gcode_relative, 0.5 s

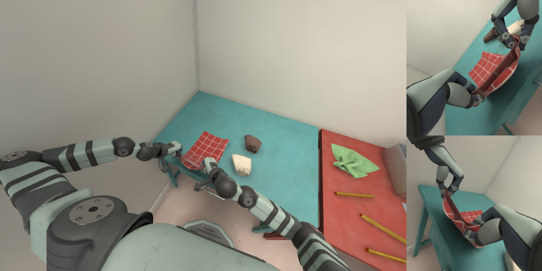R 380 114 906, 8 44 -90, 92 31 23, 0, tips 13 28 104, 17 38 104, 3 37 105, -11 38 103. L 405 237 907, 9 -12 -99, -92 37 -13, 0, tips 11 -29 105, 14 -41 105, 5 -39 106, -11 -38 102. Base. Head 18 52. Camera 125 24 1497, 58 19 -79, 31 -95 0

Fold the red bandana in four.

T1 G91 G1 X0.0 Y1.0 Z22.2 A2.2 B7.9 C0.4 S0.0
T2 G91 G1 X4.3 Y1.8 Z22.4 A2.4 B7.0 C0.1 S0.0
